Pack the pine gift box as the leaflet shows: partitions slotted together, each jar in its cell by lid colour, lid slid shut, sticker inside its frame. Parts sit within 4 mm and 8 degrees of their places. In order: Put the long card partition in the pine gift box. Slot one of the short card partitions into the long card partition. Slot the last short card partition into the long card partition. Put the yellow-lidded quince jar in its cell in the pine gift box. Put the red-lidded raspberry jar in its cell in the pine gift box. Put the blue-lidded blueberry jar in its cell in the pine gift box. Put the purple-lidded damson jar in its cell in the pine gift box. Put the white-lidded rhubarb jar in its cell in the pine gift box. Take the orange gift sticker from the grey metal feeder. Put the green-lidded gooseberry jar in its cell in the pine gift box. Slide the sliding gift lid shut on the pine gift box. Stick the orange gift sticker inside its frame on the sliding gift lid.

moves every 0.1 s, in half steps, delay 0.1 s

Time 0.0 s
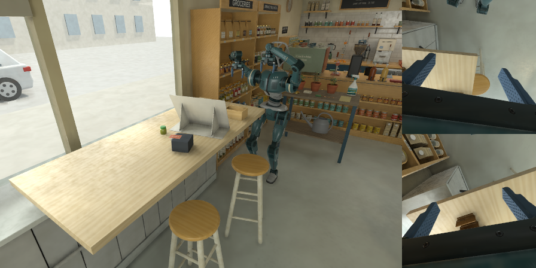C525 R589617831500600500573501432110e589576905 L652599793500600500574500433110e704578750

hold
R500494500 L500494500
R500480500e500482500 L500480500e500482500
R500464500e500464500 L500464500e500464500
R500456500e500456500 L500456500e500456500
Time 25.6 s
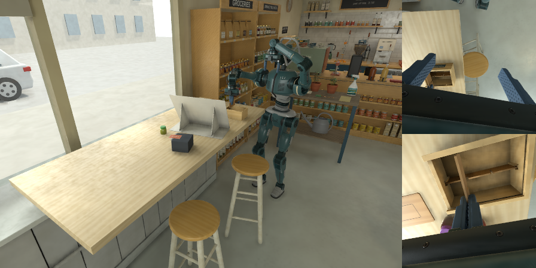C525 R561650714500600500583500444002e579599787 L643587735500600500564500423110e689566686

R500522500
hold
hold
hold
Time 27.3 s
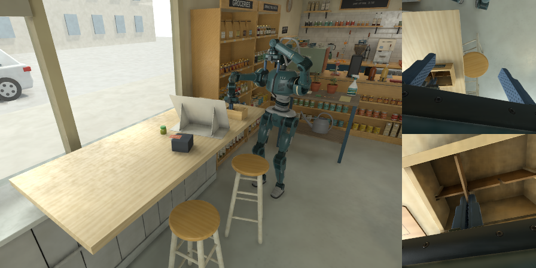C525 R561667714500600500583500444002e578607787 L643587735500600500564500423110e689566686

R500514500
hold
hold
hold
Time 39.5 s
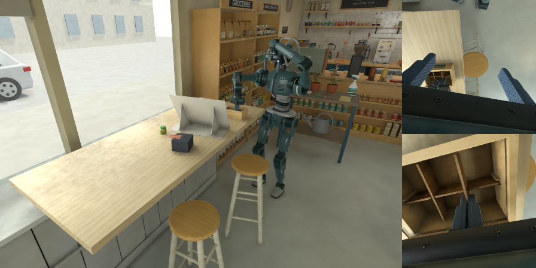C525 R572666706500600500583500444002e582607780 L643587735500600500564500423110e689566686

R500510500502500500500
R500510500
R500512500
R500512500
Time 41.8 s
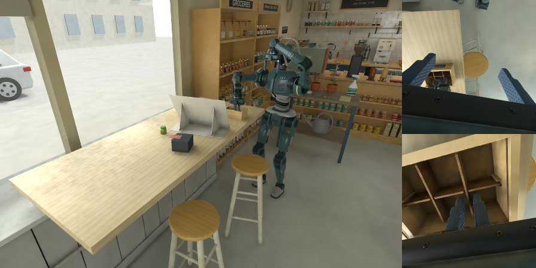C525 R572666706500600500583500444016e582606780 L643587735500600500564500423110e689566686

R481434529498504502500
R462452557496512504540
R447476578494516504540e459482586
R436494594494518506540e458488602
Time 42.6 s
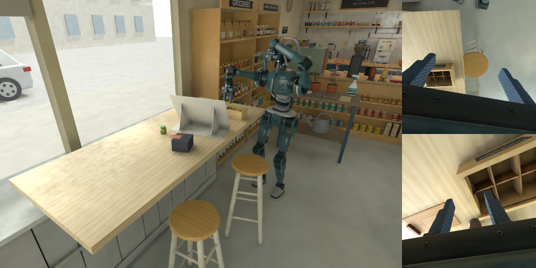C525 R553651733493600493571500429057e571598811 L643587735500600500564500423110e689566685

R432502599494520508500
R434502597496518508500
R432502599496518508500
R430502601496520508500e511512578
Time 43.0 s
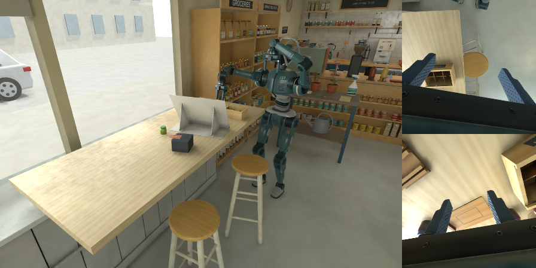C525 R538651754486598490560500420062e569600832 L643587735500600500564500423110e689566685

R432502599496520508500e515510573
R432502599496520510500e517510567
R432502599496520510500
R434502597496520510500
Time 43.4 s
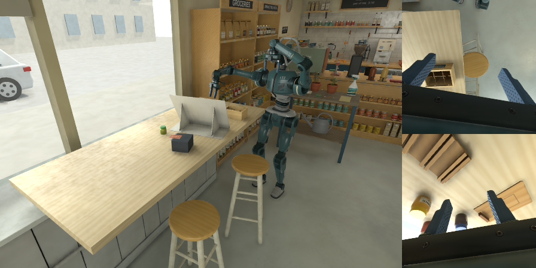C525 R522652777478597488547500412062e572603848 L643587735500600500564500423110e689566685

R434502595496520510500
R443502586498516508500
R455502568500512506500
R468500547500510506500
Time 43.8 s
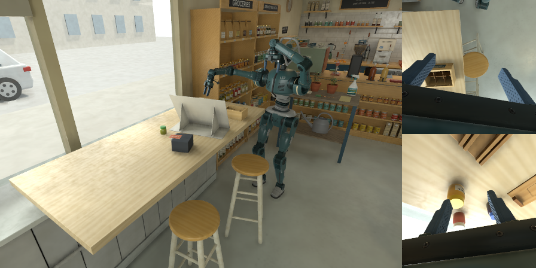C525 R508652797470595489534500406062e576606858 L643587736500600500564500423110e689566685

R483498521
R496500506
hold
hold
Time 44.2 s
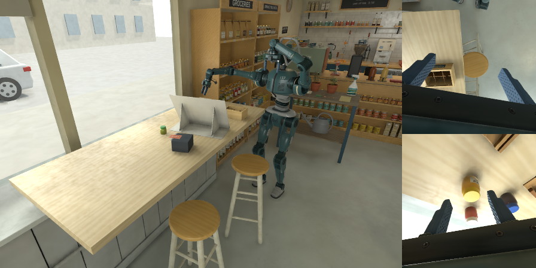C525 R504652803467594490530500405062e577607860 L643587735500600500564500423110e689566685

R486510495
R470522489
R459536486e483496463
R455544484498500500500
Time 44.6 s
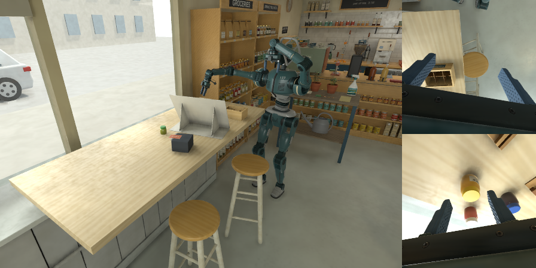C525 R501654802467594490530501405062e575608857 L643587736500600500564500423110e689566685

R468544489
R484540495
R494522500
hold
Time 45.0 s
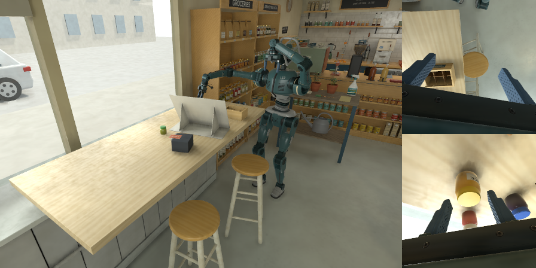C525 R494664800468594490530500405062e572609851 L643587735500600500564500423110e689566685

hold
R500500500500500500460
R500500500500500500460
R500500500500500500460
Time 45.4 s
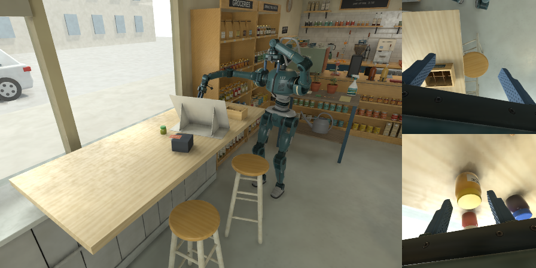C525 R494665800468594489530500405057e572609851 L643587735500600500564500423110e689566685

R500500500500500500460
R500500500500500500460
hold
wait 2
R500480500
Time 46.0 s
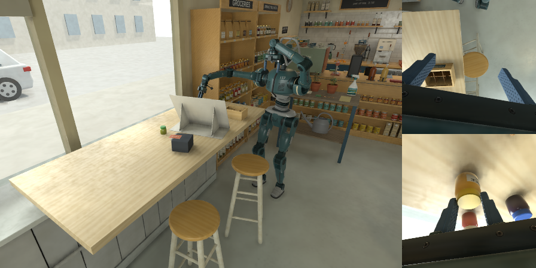C525 R494665800468594489530500405040e572609851 L643587735500600500564500423110e689566685

R504460496
R519446477500492500500
R536440453500484500500
R553444430500478500500
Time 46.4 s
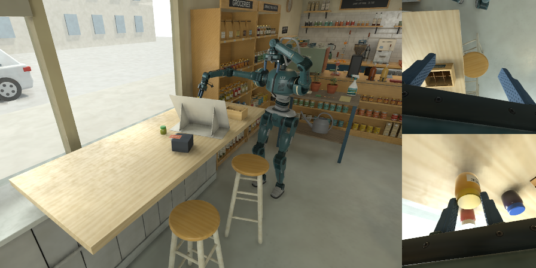C525 R496658798468594489532500405040e572607851 L643587735501600500564500423110e689566685

R565454417500474500500e500476490
R570458411500472500500
R570460411500470500500
R571468413500470500500
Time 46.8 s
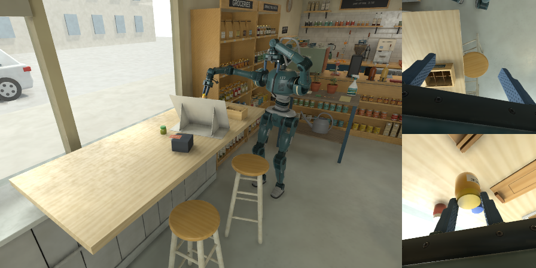C525 R509647781470594483550500413040e572603849 L643587735501600500564500423110e689566686

R574470409500470500500
R572476409500470500500e494480460
R572480407500470500500e494480454
R572484409500470500500e494482448
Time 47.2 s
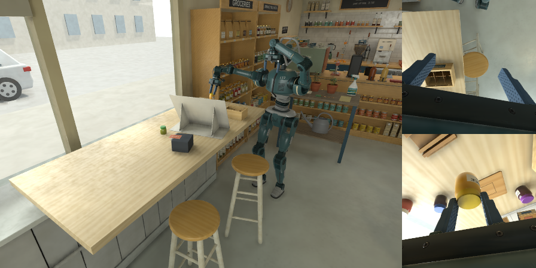C525 R525640761475594477568500427040e571599841 L643587735501600500564500423110e689566686

R574490407500470500500e496484444
R574492407500470500500e496488438
R576494407500470500500e499490436
R574496407500468500500e501494430
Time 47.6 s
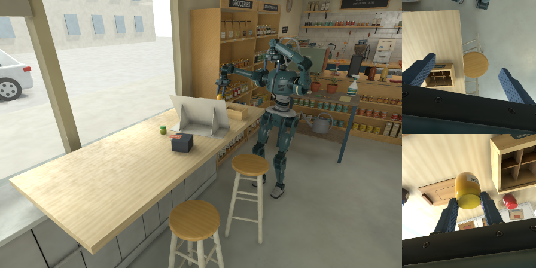C525 R541638741481594472583501444040e570596829 L643587735501600500564500423110e689566686

R572498409498470500500e505494430
R569500415498472500500e509494430
R565502423500474500500e511498430
R548500440500480500500e510500446
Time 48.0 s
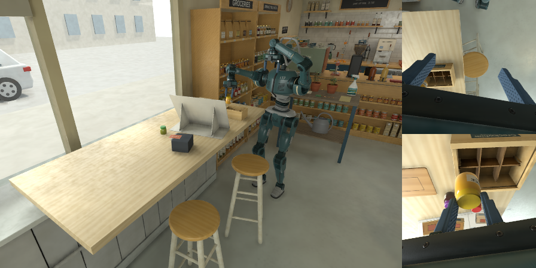C525 R558637721488594468594500465040e572594813 L643587735501600500564500423110e689566685

R532500459498486500500e507500464
R517500481
R504500494500498500500
hold
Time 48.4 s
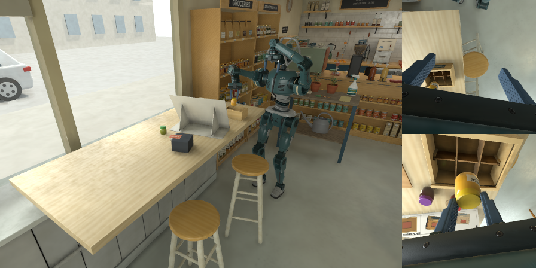C525 R566638711491594467597500475040e573594804 L643587735500600500564500423110e689566685

hold
R496510490
R493522478
R493530480
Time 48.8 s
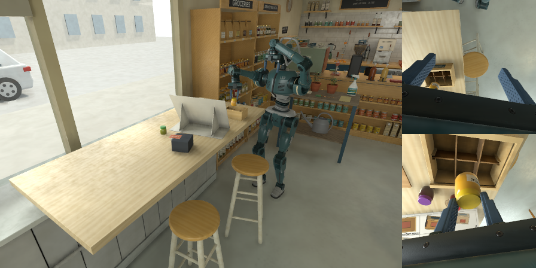C525 R566639710492594467597500476040e574595803 L643587735500600500564500423110e689566685

R496532490498500500500
R498536498
R500538502
R500546502
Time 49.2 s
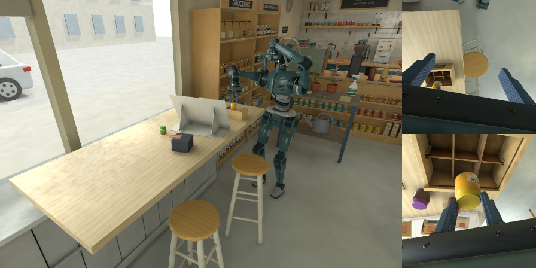C525 R565646707492594466597500476040e573598801 L643587735500600500564500423110e689566685

R500552500e496518500
R500554500e496518498
R502548500e496520498
R500538500e498514498
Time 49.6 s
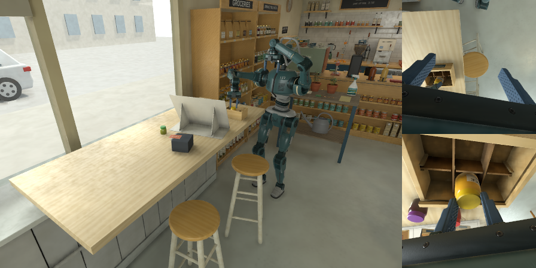C525 R565657707492594467597500476040e572603801 L643587735500600500564500423110e689566685

R500528500e500508498
R500512500e500504500
Re498506500
hold
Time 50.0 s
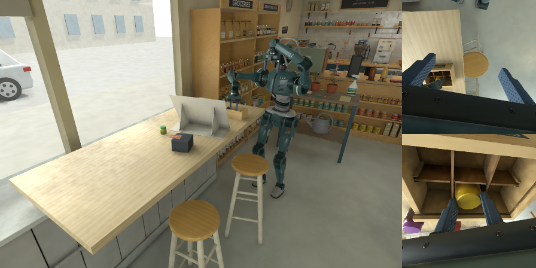C525 R565663707492594466597500476040e572605801 L643587735500600500564500423110e689566686

hold
R500500500500500500515
R500500500500500500505
hold
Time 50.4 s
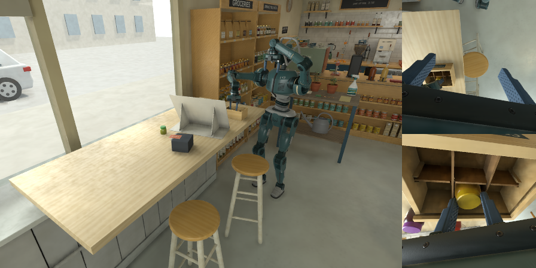C525 R565663707492594466597500476043e572606801 L643587735500600500564500423110e689566685

hold
hold
hold
R500482500
R500460500
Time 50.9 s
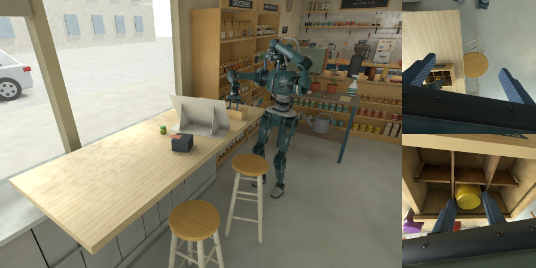C525 R565663708492594467597500476045e572606801 L643587735500600500564500423110e689566685

R500434500
R500416500500500500517e510456498
R502406500
R502404500
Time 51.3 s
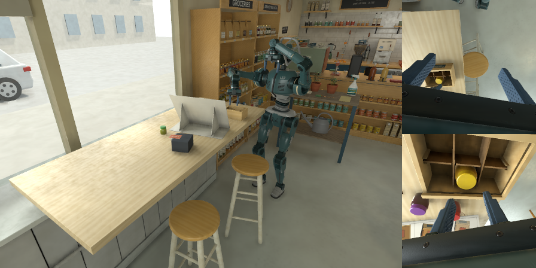C525 R565647707492594466597500476053e573600801 L643587735500600500564500423110e689566685

R500426500
R500452500
R500476500
hold
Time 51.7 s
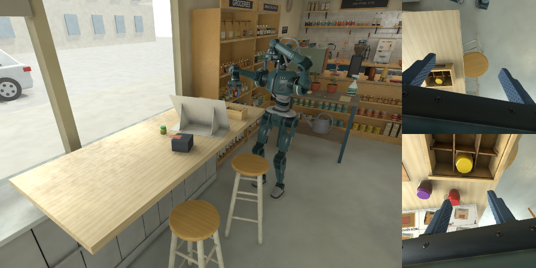C525 R565633707492594466597500475062e575593800 L643587735500600500564500423110e689566686

hold
hold
B501498502
B503494506
B506488512
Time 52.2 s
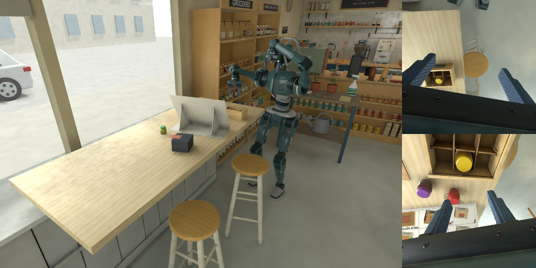C525 R565632707492594466597500476062e575593800 L643587735500600500564500424110e689566686

B509482518
B512476524
B514471529
B515468532
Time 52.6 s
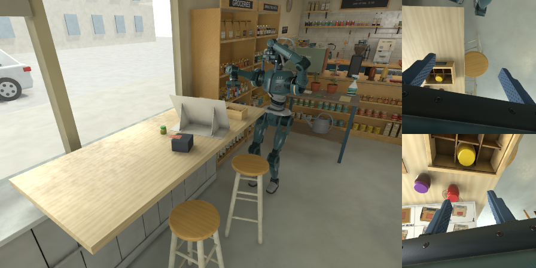C525 R561633703494594466598500482062e567593797 L637587736500600500569500428110e686566689

B516467533
B517467534
B517468533
B515470531
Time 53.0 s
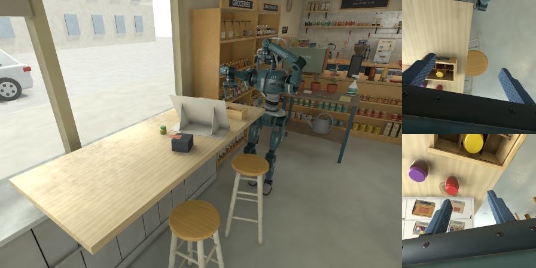C525 R555633697498594466600500492062e552593791 L628587738500600500576500435110e682566695

B513472528
B511477523
B509482518
B506489512
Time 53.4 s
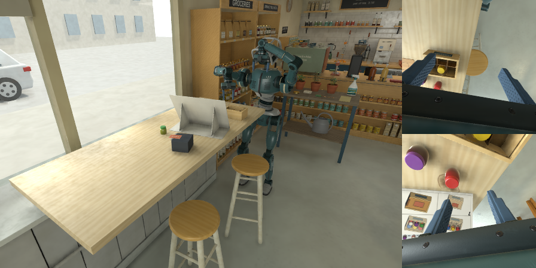C525 R551633691500594465600500500062e540593784 L620587738500600500581500441110e677566700

B502495506
hold
hold
hold
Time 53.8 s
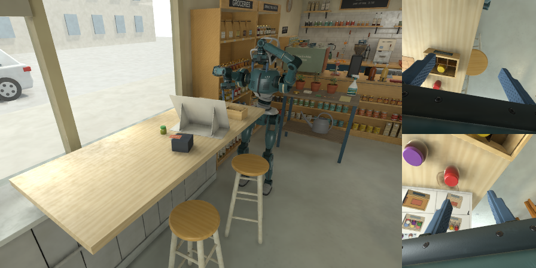C525 R551633690501594465600500502062e537593782 L619587738500600500582500443110e676566701

hold
hold
hold
R492518502500506500500
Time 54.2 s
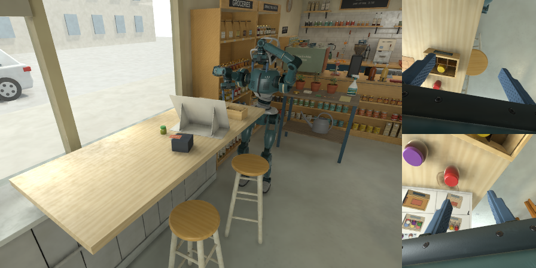C525 R551633690501594465600500502062e537593782 L619587738500600500582500443110e676566701

R480540503500514500500
R468564507500522500500
R460578508500526500500
R464570507500524500500
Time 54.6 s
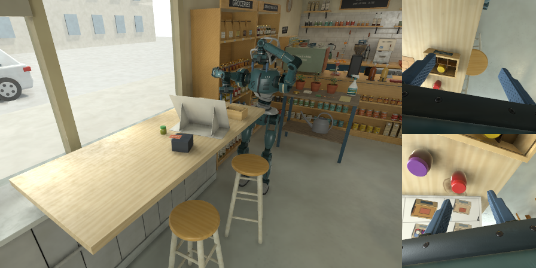C525 R546643691496594466599500489062e535596784 L619587738500600500582500443110e676566701

R476548505500518500500e494512504
R488524504
R496506502
hold
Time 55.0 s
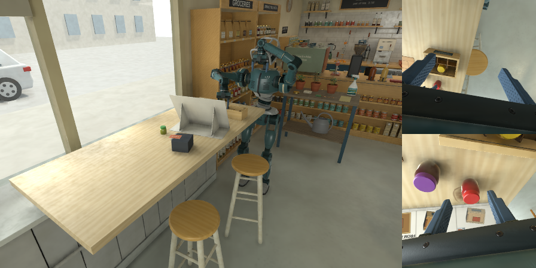C525 R541652692493594466598500479062e533600785 L619587738500600500582500443110e676566701

hold
R497510484
R493524468
R490538454502500500500
R488546449
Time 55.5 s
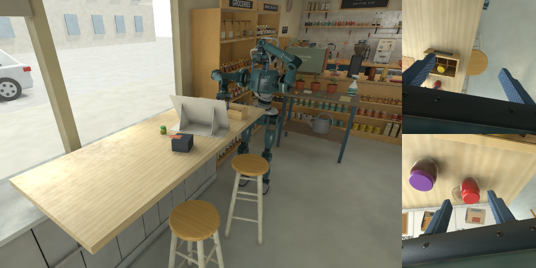C525 R540655689493594466598500479062e534602782 L619587738500600500582500443110e676566701

R491546464
R495540484
R498522496
R500508498
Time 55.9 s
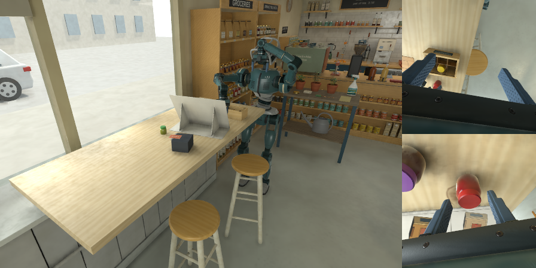C525 R538664681493594467598500479062e539608774 L619587737500600500582500443110e676566701

R500500498
R500500500
R500500500500502500460
R500500500500502500460
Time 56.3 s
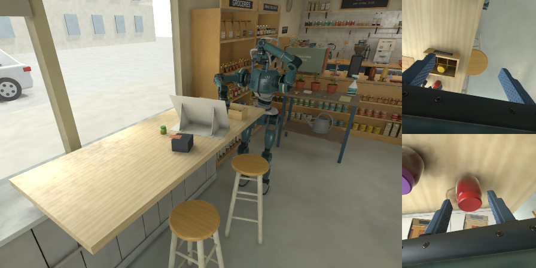C525 R539665681493594467598500479062e539609774 L619587738500600500582500443110e676566701

R500500500500500500460
R500500500500500500460
R500498500500500500460
R500500500500500500490
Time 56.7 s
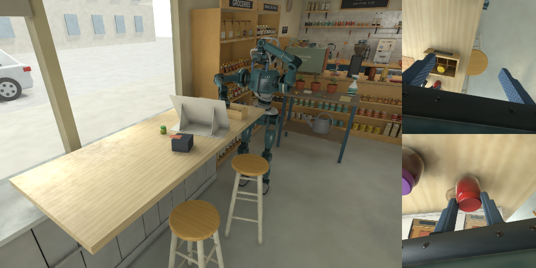C525 R539665681493594467598500478040e539609774 L619587738500600500582500443110e676566701

R500500500500500500490
R500500500500500500490
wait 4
R500480500
R502458502500498500500
R518436513500494500500e495464516
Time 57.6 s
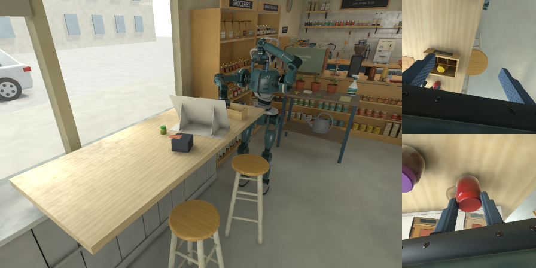C525 R538662681493594467598500478040e539608774 L619587737500600500582500443110e676566701

R539422526500488500500e491452524
R557416538500482500500e487452534
R572424547500478500500e487456537
R584438553500474500500e487464537
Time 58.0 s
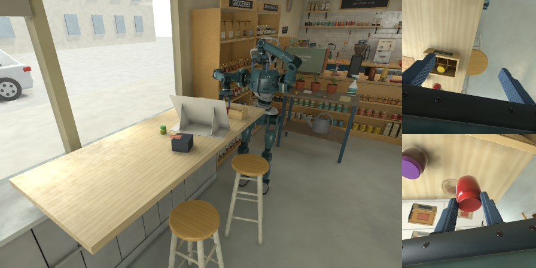C525 R548646687496594466599500489040e537599779 L619587738500600500582500443110e676566701

R592456560500470500500e487474535
R592476560500470498500e487486530
R586492555500472498500e491490522
R568500545500478500500
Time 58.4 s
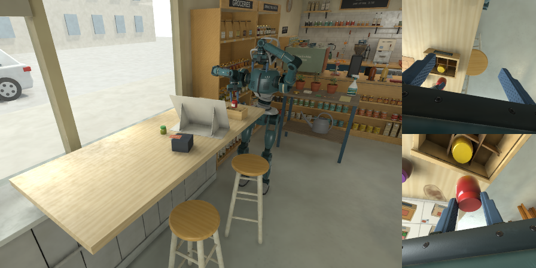C525 R567638700503594465599500510040e534593786 L619587738500600500582500443110e676566701

R547502530500486500500
R523502515
R506502504502498498500
hold
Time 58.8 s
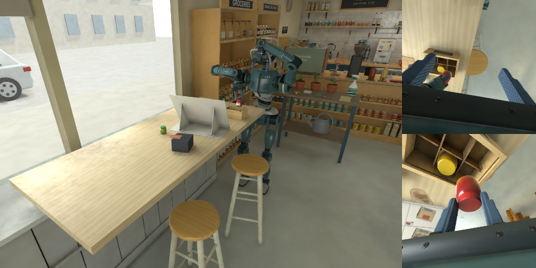C525 R575638705506594466598500519040e533592789 L619587738500600500582500443110e676566701

hold
R503510486
R505520474
R503528478
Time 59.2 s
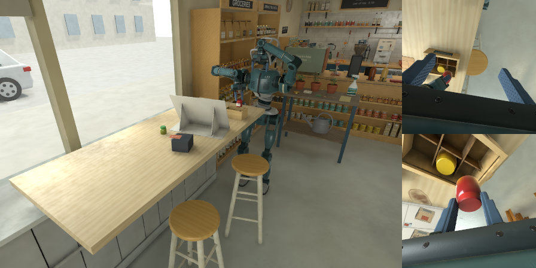C525 R576640703507594467598500519040e534593787 L619587738500600500582500443110e676566701

R500530488
R500534496
R502540500
R500546500
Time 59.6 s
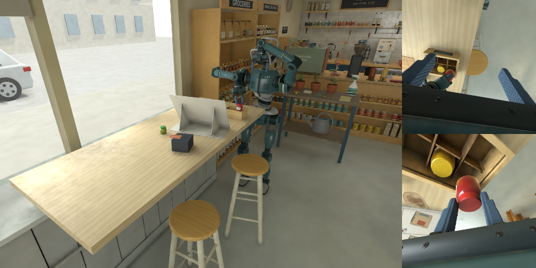C525 R576647701507594466598500519040e534596784 L619587738500600500582500443110e676566701

R500552500500502500500e496516498
R500552500
R500548502
R500538502
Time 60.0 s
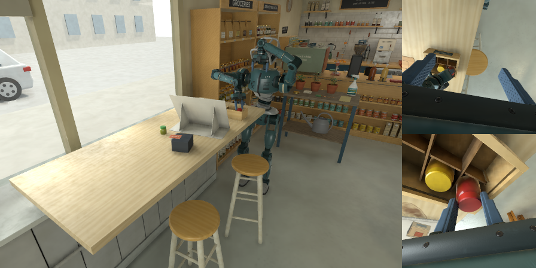C525 R576658701506594466598500519040e534600784 L619587738500600500582500443110e676566701

R500526500
R500514500
hold
hold
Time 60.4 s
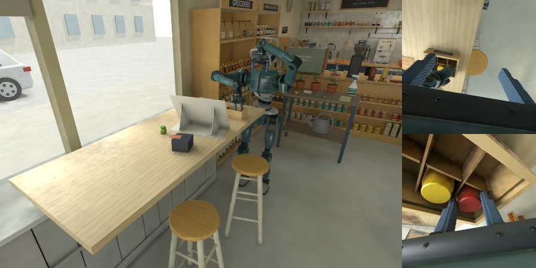C525 R576663701506594466598500519040e533604783 L619587737500600500582500443110e676566701

hold
R500500500500500500514
R500500500500500500505
hold
hold
